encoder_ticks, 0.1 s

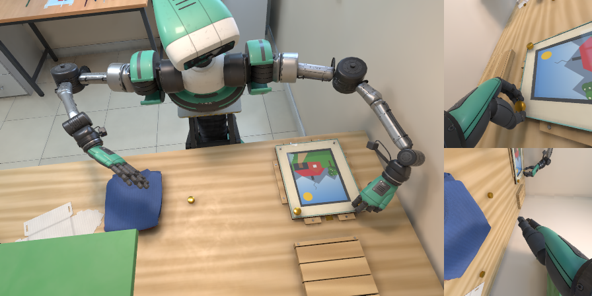R joints 110 103 -80 133 -75 41 110, 497 -293 189, 76 -12 -64, 17 99 1, 30, tips 55 104 74, 27 144 97, 5 153 102, -18 145 97, -40 123 85. L joints 121 75 -115 66 133 -68 -74, 554 491 36, 0 1 -100, -58 81 1, 19, tips 14 -28 124, 24 -62 125, 6 -62 125, -10 -43 56, -22 -42 51. Torso joints 135. Base. Camera 888 55 922, -57 -1 -82, 7 100 -6
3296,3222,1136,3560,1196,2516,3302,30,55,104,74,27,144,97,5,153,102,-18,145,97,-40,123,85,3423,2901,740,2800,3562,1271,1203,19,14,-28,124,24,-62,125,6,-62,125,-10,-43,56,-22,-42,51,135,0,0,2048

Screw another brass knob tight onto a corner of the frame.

3296,3221,1137,3560,1195,2516,3304,30,55,104,74,27,144,97,5,153,102,-17,144,98,-40,123,85,3469,3002,735,2976,3372,1427,1563,21,15,-28,124,24,-64,125,6,-64,125,-10,-41,56,-21,-41,51,135,0,0,2048
